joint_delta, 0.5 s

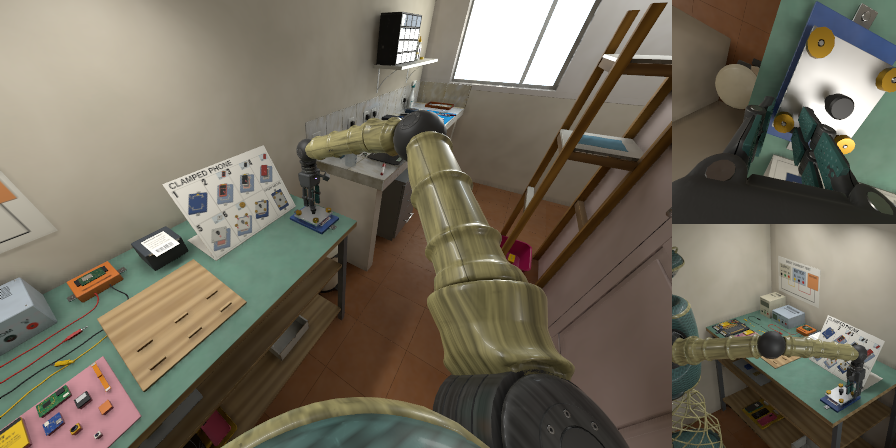R joints 110 34 41 63 124 68 164, 941 -410 58, -1 0 -100, -50 86 0, 33. Torso joints 594. Base. Camera 124 -45 634, 67 -40 -62, -51 -86 0

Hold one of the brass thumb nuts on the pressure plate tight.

R519505500509499518489500 B500500500
